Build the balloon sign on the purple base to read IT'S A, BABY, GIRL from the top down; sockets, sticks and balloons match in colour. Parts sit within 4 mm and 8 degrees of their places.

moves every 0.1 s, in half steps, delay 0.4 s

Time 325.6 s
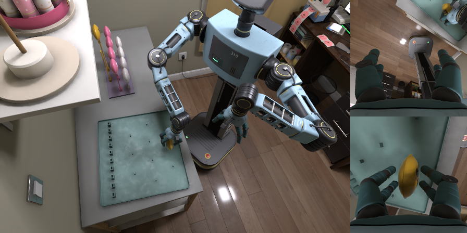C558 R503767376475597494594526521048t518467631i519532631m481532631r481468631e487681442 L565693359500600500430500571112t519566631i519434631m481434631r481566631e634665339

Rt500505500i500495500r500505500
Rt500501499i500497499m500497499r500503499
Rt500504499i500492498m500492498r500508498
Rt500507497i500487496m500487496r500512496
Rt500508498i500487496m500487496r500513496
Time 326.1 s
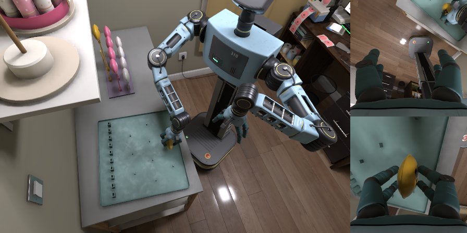C558 R503767376475597494594526521035t519475631i519526631m481526631r481474631e487681442 L565693359500600500430500571112t519566631i519434631m481434631r481566631e634665339

hold
Rm500488497
Ri500489497r500511497
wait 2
R499488502
R499476502
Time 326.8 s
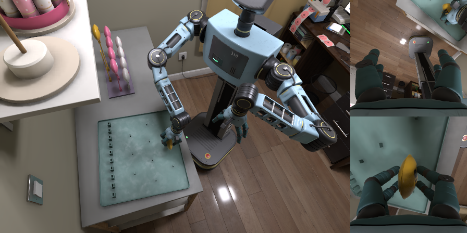C558 R503767376475597494594526521030t519477630i519523630m481524630r481477630e487681442 L565693359500600500430500571112t519566631i519434631m481434631r481566631e634665339

R500462502
R500452502
R494444508
R482440519
R460438537
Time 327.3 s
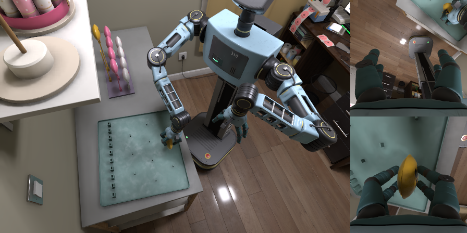C558 R503764376475597494594525521032t519476630i519524630m481525631r481475630e486680442 L565693359500600500430500571112t519566631i519434631m481434631r481566631e634665339

R441436552500498500500
R422438567502498500500e441452577
R414438575e442452589
R407440581502498500500e448456596
R406444586e456464604
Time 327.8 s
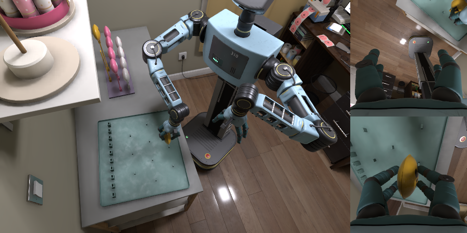C558 R499752379475597494594526521032t519476630i519524631m481525631r481475630e481673446 L566693359500600501430500571112t519566631i519434631m481434631r481566631e634665339

R407446587e465468606
R407450589e473472608
R407450589502498500500
R405452590
R406452592
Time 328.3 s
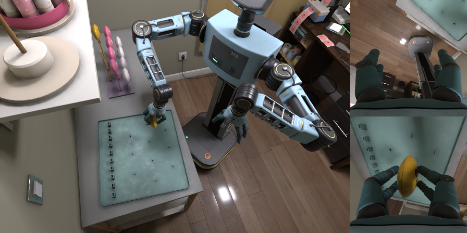C558 R480739396475597493594525522033t519476630i519524631m481525631r481475631e469663466 L565693359500600501430500571112t519566631i519434631m481434631r481566631e634665339

R407454591
R408454593500498502500
R410454593
R410454595
R412454592502498500500
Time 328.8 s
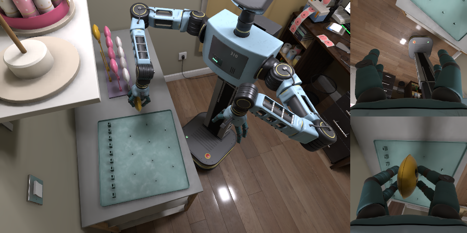C558 R459728415476597493594525524033t519476630i519524631m481525631r481475631e465658491 L565693359500600500430500571112t519566631i519434631m481434631r481566631e634665339

R412454594e525498566
R413454596
R415454596500500502500
R417456597500500502500
R418456599500498502500
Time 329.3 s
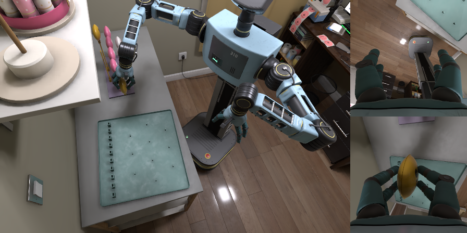C558 R439718436476597493594525525033t519476630i519524631m481525631r481475631e469659513 L565693359500600500430500571112t519566631i519434631m481434631r481566631e634665338

R420454601
R423456604
R425456603
R429456604
R435458601500498502500
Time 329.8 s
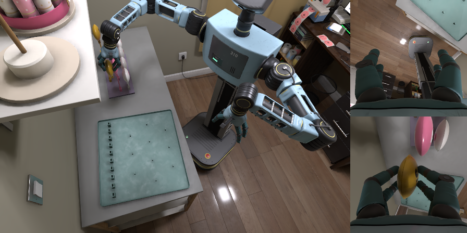C558 R420708458476597492593525526033t519476630i519524631m481525631r481475631e475660525 L565693359500600500430500571112t519566631i519434631m481434631r481566631e634665339

R443462593
R452468580
R467476556
R481484532
R493492514
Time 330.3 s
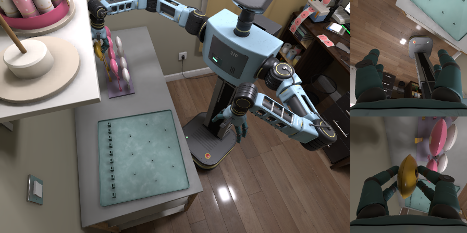C558 R404699481477597491593525527033t519476630i519524631m481525631r481475631e478660529 L565693359500600500430500571112t519566631i519434631m481434631r481566631e634665339

hold
hold
hold
R502498500500500502500
hold
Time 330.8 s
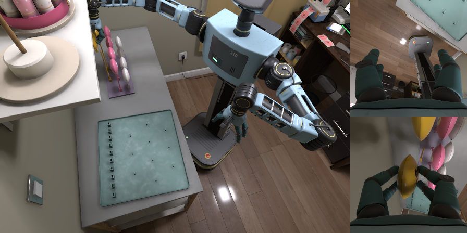C558 R398695490476597492593525528033t519476630i519524631m481525631r481475631e477660529 L565693359500600500430500571112t519566631i519434631m481434631r481566631e634665339

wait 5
R507498502
R507498504
R510498508502500500500
R511498510
R513498509
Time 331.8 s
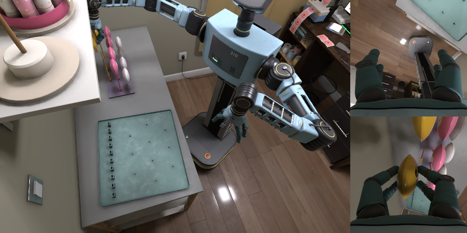C558 R397695491475597492593526528033t519476630i519524631m481525631r481475631e478660529 L565693359500600500430500571112t519566631i519434631m481434631r481566631e634665339

R513498509
R513498509
R513500511
R511500510
R511502510
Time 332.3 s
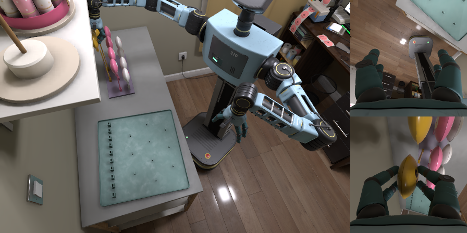C558 R399695492476597493593525528033t519476630i519524631m481525631r481475631e478660530 L565693359500600500430500571112t519566631i519434631m481434631r481566631e634665339

R508504508
R507508504
R504510501
R504512499
R504512499
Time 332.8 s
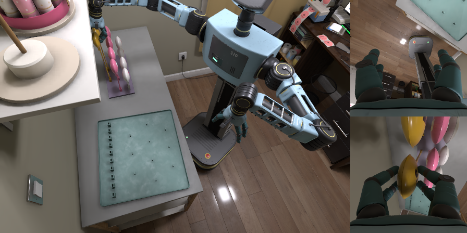C558 R401695494476597493593525528033t519476630i519524631m481525631r481475631e480661532 L565693359500600500430500571112t519566631i519434631m481434631r481566631e634665339

R504512501
R502510501
R502510501
R502510500
R504512499
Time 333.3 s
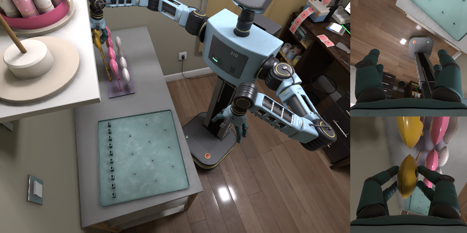C558 R401698495476597493593525528033t519476630i519524631m481525631r481475631e481662533 L565693359500600500430500571112t519566631i519434631m481434631r481566631e634665338

R504512499
R504512501
R502508501t500504499i500493498m500492498r500507498
Rt500501500i500499500m500499500r500501500
R502500500t500498500i500502500m500502500r500498500
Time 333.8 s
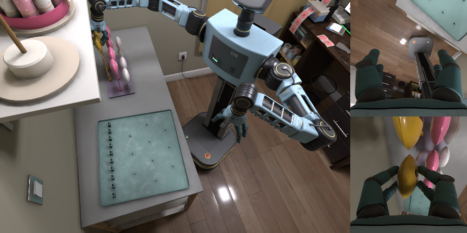C558 R401701495476597493593525528033t519476630i519524631m481525631r481475631e481662534 L565693359500600500430500571112t519566631i519434631m481434631r481566631e634665339

Rt500496500i500504500m500504500r500496500
Rt500493500i500507500m500506500r500494500
Rt500493500m500506500r500494500
Rt500496500m500504500
hold
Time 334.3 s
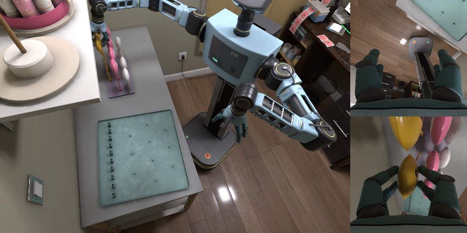C558 R401703495476597493593525528035t519475631i519526631m481527631r481474631e481663534 L565693359500600500430500571112t519566631i519434631m481434631r481566631e634665339

hold
hold
hold
hold
R506498499
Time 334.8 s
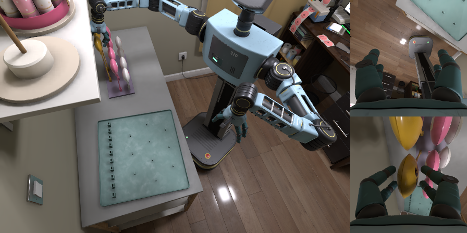C558 R401703495476597493593525528049t519467631i519532631m481532631r481468631e481663534 L565693359500600500430500571112t519566631i519434631m481434631r481566631e634665339

R508496498
hold
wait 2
R504486499
R504472499
R502458500
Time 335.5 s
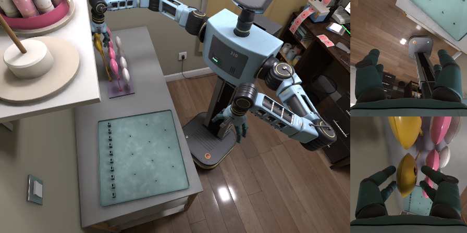C558 R402703494476597493593525528049t519467631i519532631m481533631r481467631e482663534 L565693359500600500430500571112t519566631i519434631m481434631r481566631e634665338

R504450501
R522448507
R545450514
R574458525
R597468531
R614478535
